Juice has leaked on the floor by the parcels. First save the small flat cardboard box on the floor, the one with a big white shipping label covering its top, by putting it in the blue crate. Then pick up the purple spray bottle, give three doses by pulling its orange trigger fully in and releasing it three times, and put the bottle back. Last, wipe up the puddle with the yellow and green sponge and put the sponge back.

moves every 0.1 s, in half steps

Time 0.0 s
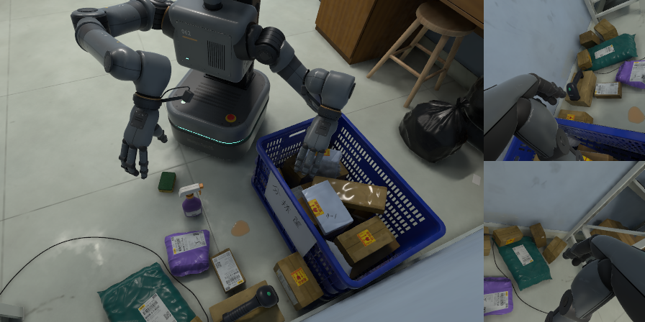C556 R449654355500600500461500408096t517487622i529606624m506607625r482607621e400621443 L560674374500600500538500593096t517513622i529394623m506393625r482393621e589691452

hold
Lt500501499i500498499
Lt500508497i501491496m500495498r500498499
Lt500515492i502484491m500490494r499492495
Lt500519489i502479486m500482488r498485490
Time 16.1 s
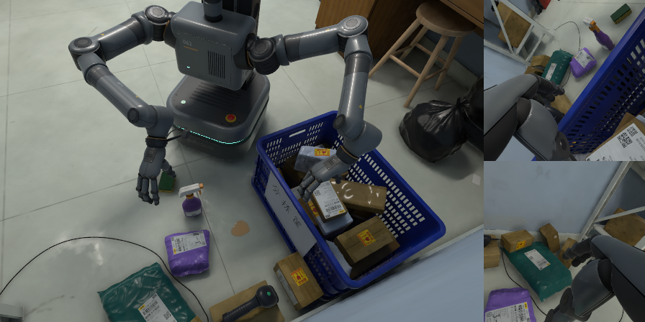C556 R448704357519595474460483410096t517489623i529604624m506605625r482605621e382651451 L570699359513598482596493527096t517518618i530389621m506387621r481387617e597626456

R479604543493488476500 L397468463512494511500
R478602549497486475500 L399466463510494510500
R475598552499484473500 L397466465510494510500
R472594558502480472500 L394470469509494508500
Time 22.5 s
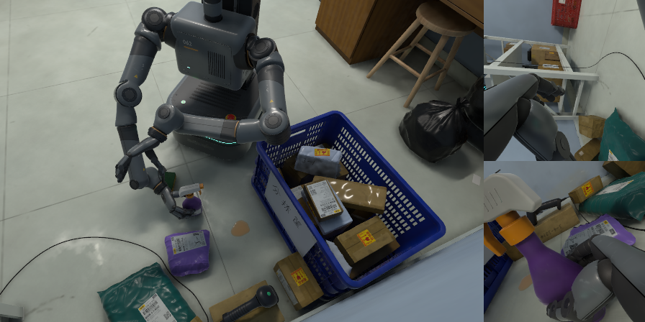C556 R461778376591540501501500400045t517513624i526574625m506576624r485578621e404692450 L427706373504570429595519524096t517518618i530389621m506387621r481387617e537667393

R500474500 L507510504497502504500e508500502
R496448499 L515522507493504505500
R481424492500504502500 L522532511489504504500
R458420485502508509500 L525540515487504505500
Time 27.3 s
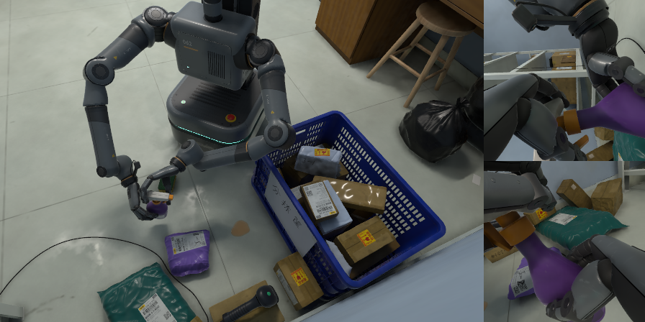C556 R429762365579559485477506403045t518513624i526573625m506576624r485577620e385668450 L434734364490547412592538511065t517500625i527416625m506421624r485421621e543684399

hold
hold
L498496500
L498494502
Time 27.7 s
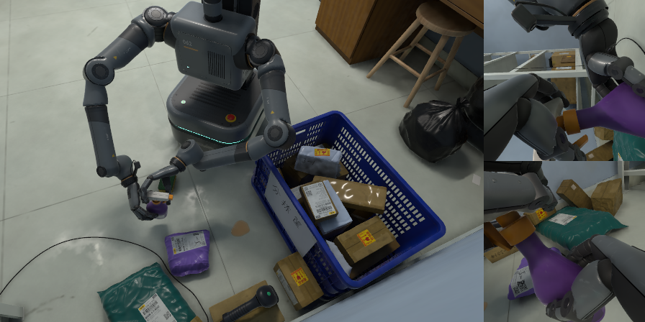C556 R429762365579559485477506403045t518513624i526573625m506576624r485577620e385668450 L434734364490547413592538511064t517499625i527415625m506421624r485421621e543684399

hold
hold
Lt500471500i499517499m500515497
hold
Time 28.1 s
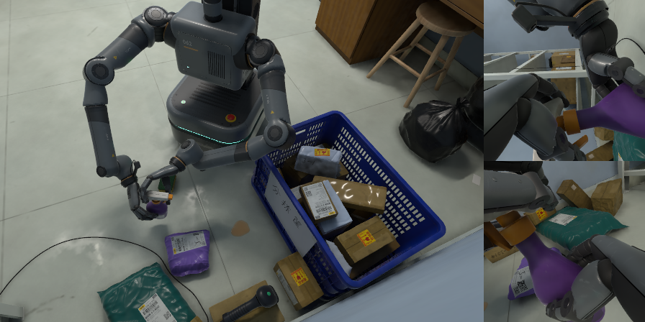C556 R429762365579559485477506403045t518513624i526573625m506576624r485577620e385667450 L433734364490548413592538511065t516499625i527415625m506421624r485421621e543684399

Lt500485501i500508500m500508499
Rt503538490i499481495r500496500 L500496500t501500500i500501500m500501500
Lt500501500i500499500m500499500r500499500
Lt500498501i500499500r500498500
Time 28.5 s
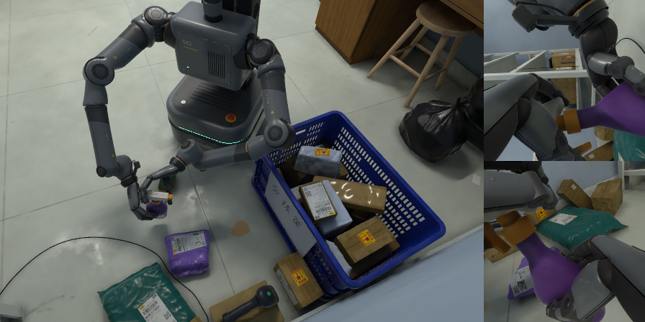C556 R429762365579559485477506403045t517513624i526573625m506576624r485578621e385667450 L433734364490547412592538510075t515507623i527413625m506418625r485421621e543684399

Lt501495502i500499500m500500499r500497500
L500496500499500504500t502494502i500499500m500499499r500496500
R502498500 Lt503500500i501488500m500489499r499487500
Lt503503498i501489500m500480499r498482500
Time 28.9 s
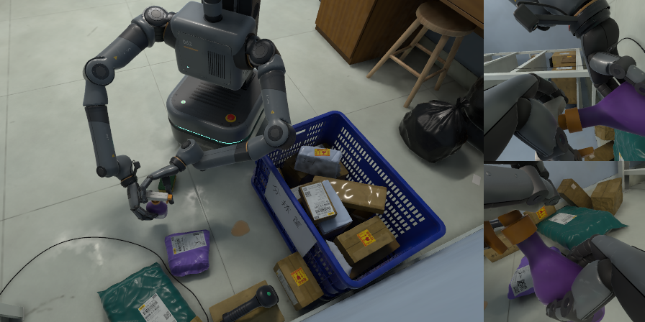C556 R429762365579559485477507403045t517513624i526573625m506576624r485578621e386667450 L433733364490547412592538510085t515511623i528406625m506413625r484414621e544684399

Lt503506497i501491499m500478498
Lt502507496i500497499m500490499r499490499
Lt500504499i500499500m500500501
Lt499500501i500501500
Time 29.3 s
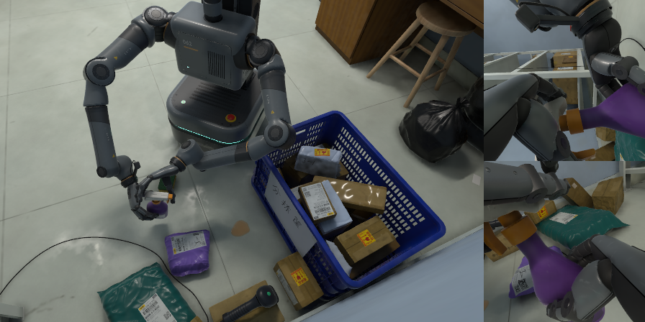C556 R429762365579559486478507403045t517513624i526573625m506576624r485578621e386667450 L433733364490547412591539510096t518517619i529397625m506395624r482398621e544684399

Lt499496502
Lt499495502m500501500
Lt500495502
Lt500496502
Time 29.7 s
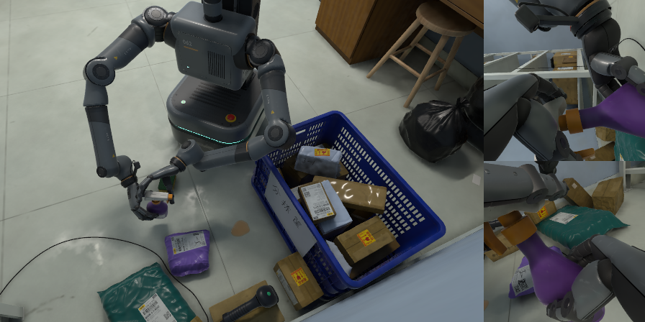C556 R429762365579559486478507403045t517513624i526573625m506576624r485578621e386667450 L433733364490547412591539510096t517513622i529398625m506397625r482397621e544684399

hold
L500500500t500497501
L500502500t500497501
hold
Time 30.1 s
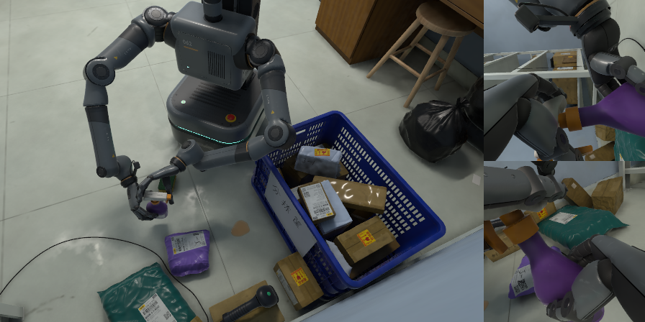C556 R429762365579559486477507403045t517513624i526573625m506576625r485578621e386667450 L434733364490547412591539510096t516511623i529398625m506397625r482397621e544684399

Lt501497501
hold
hold
hold
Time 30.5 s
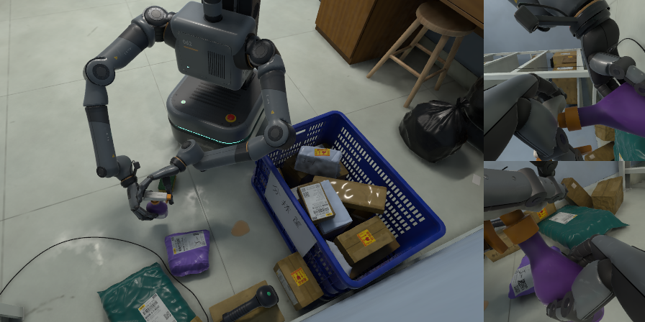C556 R429762365579559486477507403045t517513624i526573625m506576625r485578621e386667450 L434733364490547412591539510096t516510623i529398625m506397625r482397621e544684399

Lr500502500
Lt501499500i499507500m500506500r501507500
Li499512500m500511500r501512500
Lt501500500i499511500m500512500r501513500
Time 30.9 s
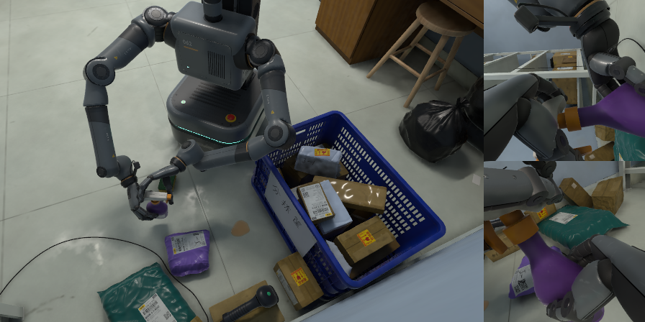C556 R429762365579559486477507403045t517513624i526573625m506576625r485578621e386667450 L433733364490547412591539510089t516510623i528406625m506403625r483405621e544684399

Li500502500m500512500r501513500
Li500497500m500512500r501513500
Lm500512500r501511500
Lt500490503i500501501m500496500r500495500
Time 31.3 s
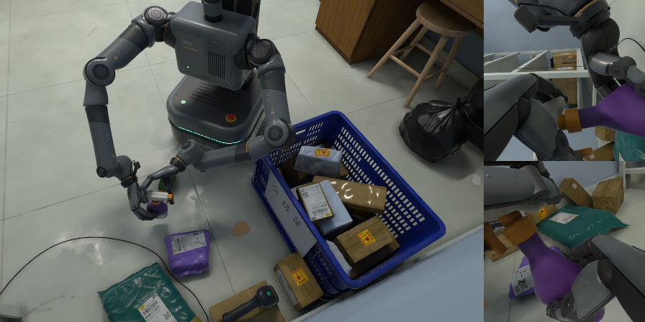C556 R429762365579559486477507403045t517513624i526573625m506576625r485578621e386667450 L433733364490547412591539510085t517512622i528406625m506416625r485421621e544684399

Lt500474505i499510501m500498499
Lt501460504i499518501m500503499
Lt502462502i498521500m500511498
Lt501468500i498524499m500515497r500501500
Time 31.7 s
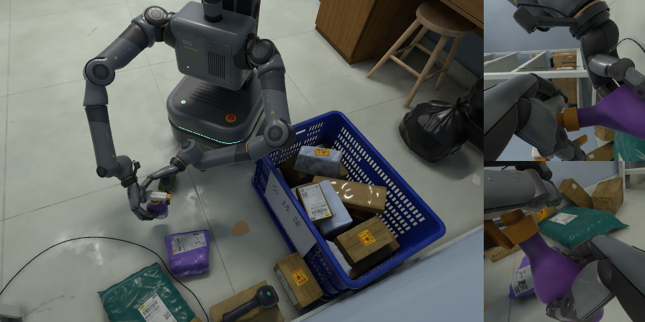C556 R429762365579559485477507403045t517513624i526573625m506576625r485578621e386667450 L433734364490547412591539511069t517495626i528407625m506412625r484413621e543684399

Lt500473499i498524499m500515498r500502500
hold
Lm500512498
hold
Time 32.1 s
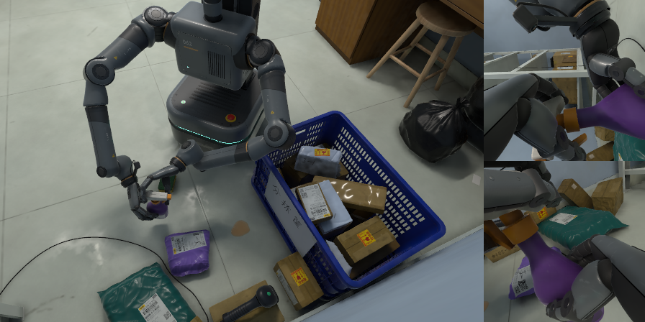C556 R429762365579559485477507403045t517513624i526573625m506576625r485578621e386667450 L433734364490547412591540511067t518495626i528409625m506414624r484414621e543684399

hold
hold
Lt498473499
hold
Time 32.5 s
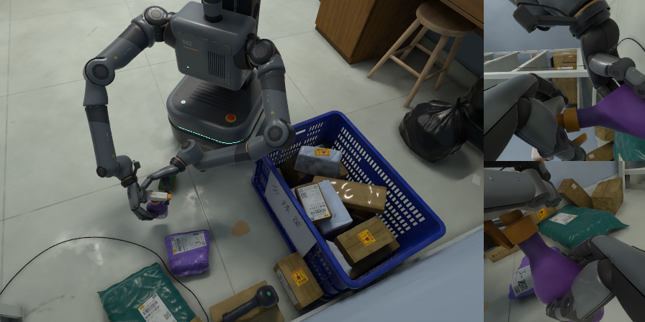C556 R429762365579559485477507403045t517513624i526573625m506576624r485578621e386667450 L433734364490547412591540511067t518495626i528409625m506414624r484414621e543684399

Rt502538489i499481495r500495499
hold
hold
Lt498486500i499512500m500507499
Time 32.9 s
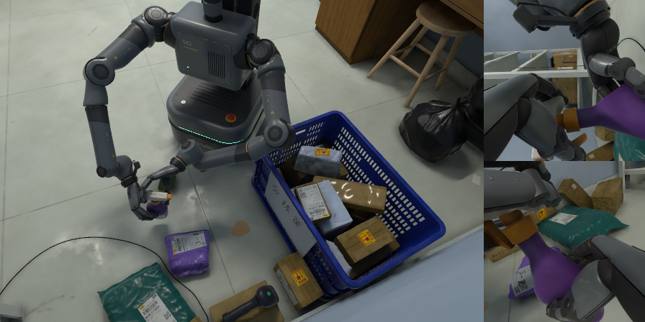C556 R429762365579559485477507403045t517513624i526573625m506576624r485577621e386667450 L433734364490547412591540511067t518495626i528409625m506415624r484414621e543684399

Lt500499500i500501500m500501500
Lt500501500i500499500m500499500r500499500
Lt500498501i500499500m500499500r500498500
Lt501496502i500500501m500499500r500497500
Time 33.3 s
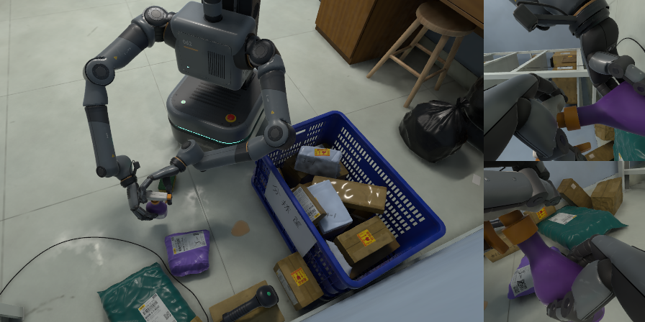C556 R429762365579559485477507403045t517513624i526573625m506576625r485578621e386667450 L434734364490547412591539510080t516505624i528405625m506411625r484414621e544684399

Lt501495502i500500501m500499500r500496500
Lt502500500i501494500m500491499r499490500
Lt502502499m500485499r499489500
Lt502505498i500496499m500485499r499491500
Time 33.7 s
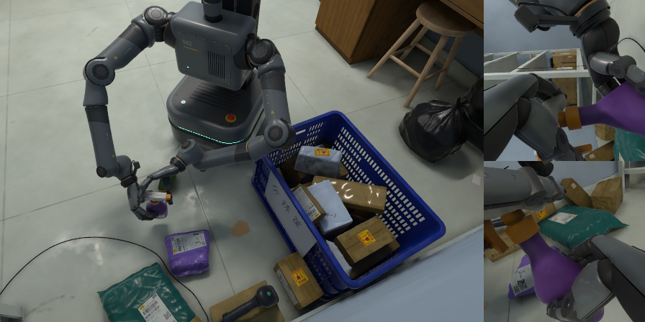C556 R429762365579559486477507403045t517514624i526574625m506576625r485578621e386667450 L433733364490547412592539510092t517508623i529399625m506401624r483404621e544684399

Lt501506498i500499500m500495500r499494500
Lt500506498
Lm500503501
Lt500501500
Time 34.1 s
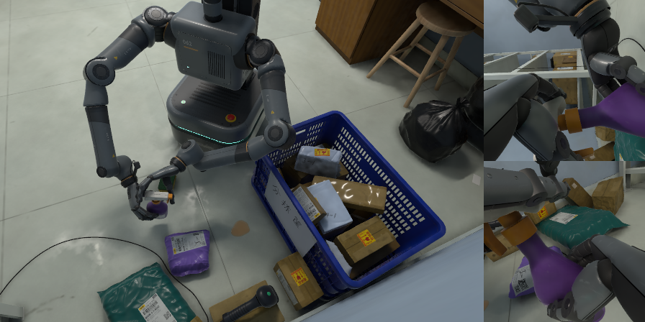C556 R429762365579559486478507403045t516513624i526573625m506576625r485578621e386667450 L433733364490547412591539510096t517515621i529397625m506396624r482398621e544684399

Lt499498501m500501500
Lt499496502
Lt500495502
hold
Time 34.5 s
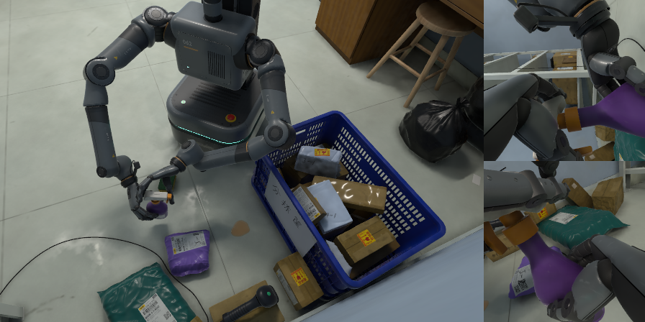C556 R429762365579559486477507403045t516513624i526573625m506576625r485578621e386667450 L433734364490547412591539510096t517512622i529398625m506397624r482398621e544684399

Lt500501500i499505500m500505500r500505500
Li500501500m500511500r501511500
Lm500512500r501512500
Rt505537490i499481495r499495499 Lm500512500r501512500
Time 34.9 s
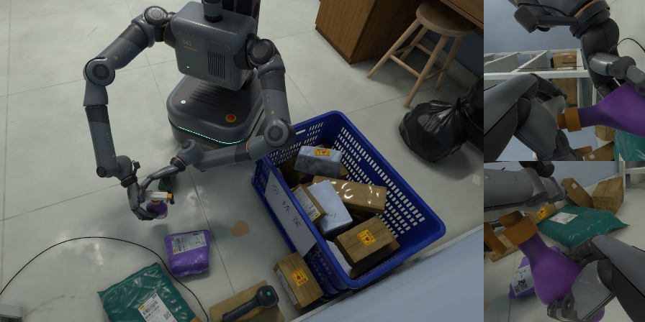C556 R429762365579559486477507403045t516513624i526573625m506576625r485578621e386667450 L433734364490547412591539510094t517514622i529399625m506407624r483408621e544684399

Li500499500m500512500r501512500
Lm500512500r501512500
Lt500494502i500504501m500499500r500496500
Lt500478505i499512503m500500499
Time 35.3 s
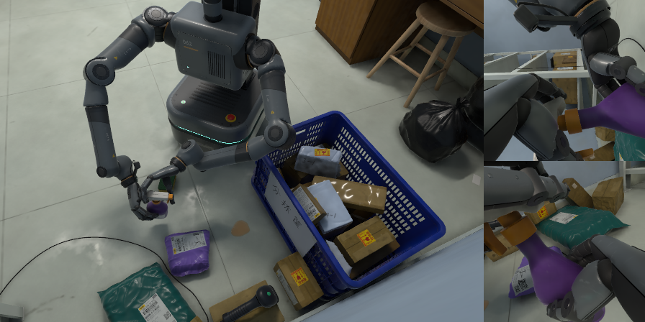C556 R429762365579559486478507403045t517513624i526573625m506576625r485578621e386667450 L433733364490547412591539510090t517514621i529399625m506417625r484419621e544684399

Lt501464505i499519503m500504499
Lt502463503i499520502m500512498
Lt501466502i499520501m500517498
Li499520499m500518497r500504500
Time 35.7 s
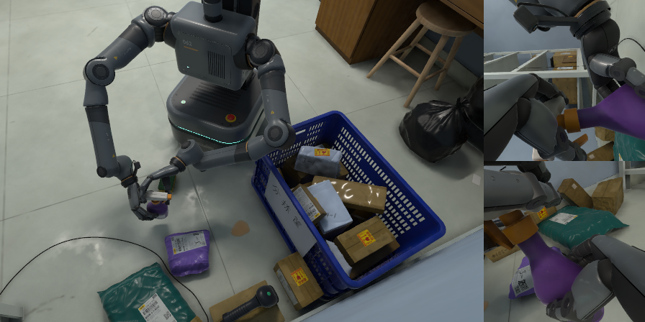C556 R429762365579559485477507403045t517513624i526573625m506576625r485578621e386668450 L433734364490547412591540511068t518497626i528409627m506416624r484412621e543684399

Lt499473500r500505500
Li499515499
hold
hold
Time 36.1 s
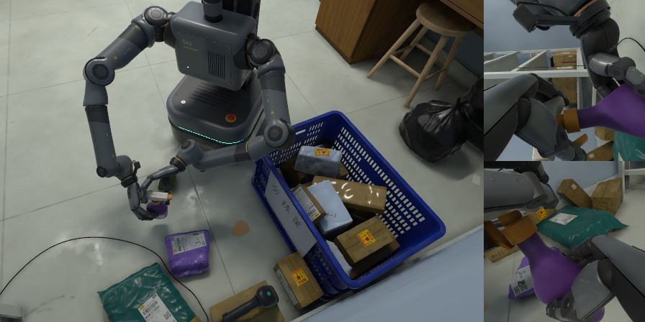C556 R429762365579559485477506403045t517513624i526573625m506576624r485578620e386668450 L433734364490547412591539511065t518497626i527412626m506417625r484416621e543684399

Lt499485501i500508500m500509499
Lt500499500i500501500m500501500
Lt500501500i500500501m500499500r500499500
Li500500501m500499500r500498500
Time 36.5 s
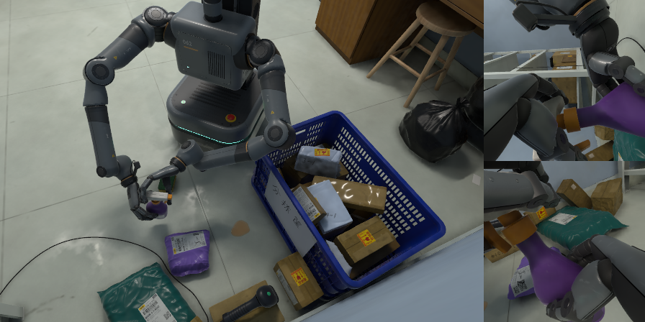C556 R429762365579559485477506403045t517513624i526573625m506576624r485578620e385667450 L434734364490547412591539511077t517504624i528408626m506415625r484416621e544684399

Lt501495502i500501501m500499500r500497500
Lt502495502i500502501m500499500r500496500
Lt502501499i500498500m500490499r499488500
Lt502507496i501489497m500480498r499484500
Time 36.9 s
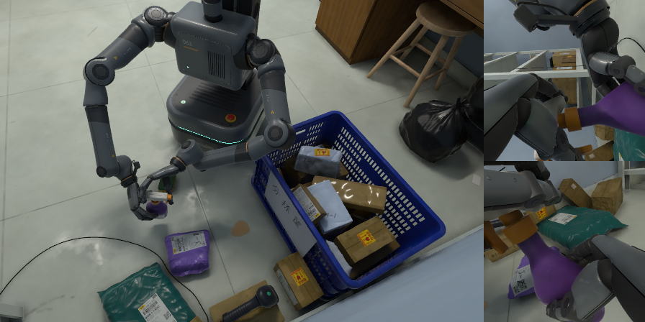C556 R429762365579559485477507403045t517513624i526573625m506576624r485578620e386667450 L434733364490547412592539511086t516509623i528404626m506411625r484410621e544684399

Lt502510495i501487496m500477498r498483500
Lt501510495i501490497m500488500
Lt499504499i500498500m500498501
Lt499498502
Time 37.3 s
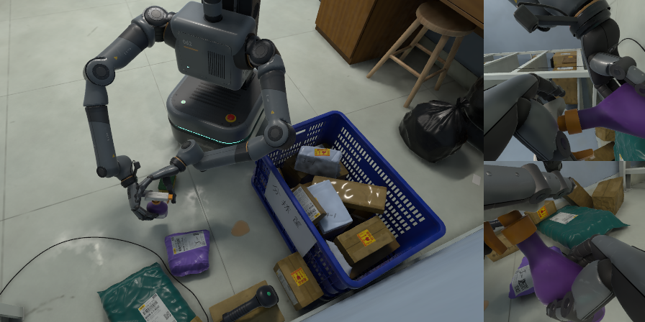C556 R429762365579559486478507403045t517513624i526573625m506576624r485578621e386667450 L433733364490547412591539510096t518519618i529392622m506391624r482393621e544684399

Lt499496503m500502500
Lt500495503
hold
Rt503538490i499482496r499496500
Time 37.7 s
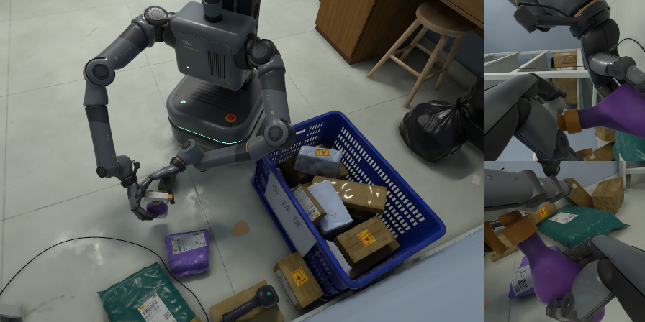C556 R429762365579559486478507403045t517513624i526573625m506576624r485578621e386667450 L433733364490547412591539510096t517514621i529395624m506393624r482393621e544684399

hold
hold
L502486523
L505474548
